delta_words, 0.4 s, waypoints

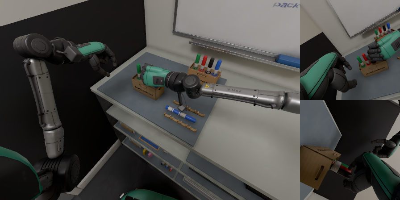R -13 344 453, -16 25 96, -99 1 -16, 18, tips 15 23 124, 15 70 126, 6 43 74, -10 40 66, -22 39 59. L -156 286 401, 27 94 20, -44 31 -84, 18, tips 15 -24 125, 15 -70 126, 6 -43 74, -10 -40 66, -21 -39 60. Base. Head 16 42. Camera 482, -3 76 65, 100 4 0

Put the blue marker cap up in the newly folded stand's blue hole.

R right 18 up 1 near 34 tipnear 5 cw 8 tipleft 7 open 1t500500500i499499500m500500500r500500500l500500500 L right 0 close 1t500501500i500500500m500500500r500500499l500500500 B500500500
